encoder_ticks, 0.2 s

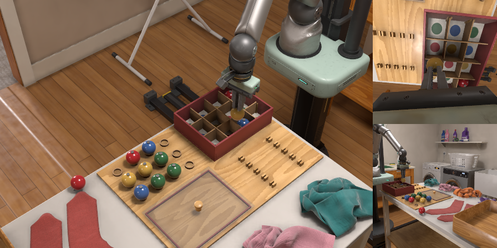R joints -5 21 12 114 -6 45 11, 476 122 146, 0 0 -100, 18 -98 0, 9. Torso joints 503. Base. Camera 1362 920 1275, -45 -53 -72, -76 65 -1
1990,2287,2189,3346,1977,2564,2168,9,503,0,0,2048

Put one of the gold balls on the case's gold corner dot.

1981,2223,2199,3447,1990,2531,2183,0,503,0,0,2048
